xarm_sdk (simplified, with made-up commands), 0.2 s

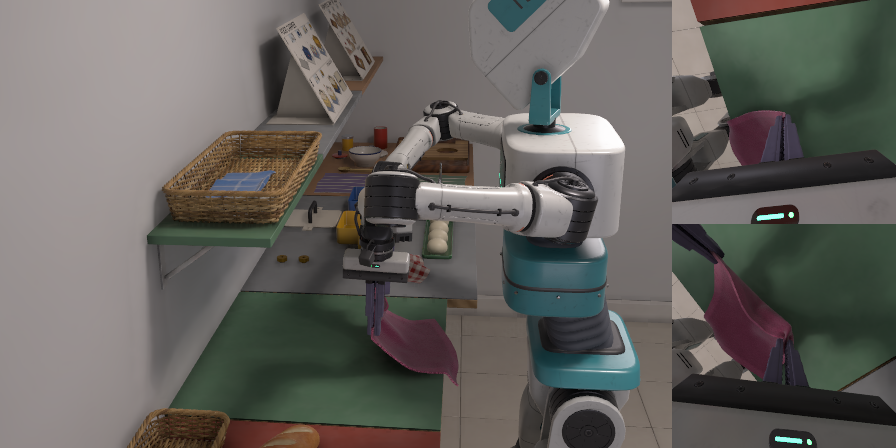R 397 -135 109, 5 18 -98, 71 -70 -9, 5. L 395 67 108, 5 -5 -100, 100 1 5, 3. Base. Camera 223 1676 892, 14 -93 -33, -99 -14 -2
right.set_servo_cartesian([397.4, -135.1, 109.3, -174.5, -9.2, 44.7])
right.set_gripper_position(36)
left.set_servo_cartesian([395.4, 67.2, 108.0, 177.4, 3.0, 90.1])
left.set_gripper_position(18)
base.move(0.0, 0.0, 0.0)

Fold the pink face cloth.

right.set_servo_cartesian([444.4, -134.1, 107.2, -177.4, -12.1, 44.9])
right.set_gripper_position(32)
left.set_servo_cartesian([442.4, 67.5, 106.6, 173.3, 3.2, 90.1])
left.set_gripper_position(0)
base.move(-0.1, 0.0, 0.0)
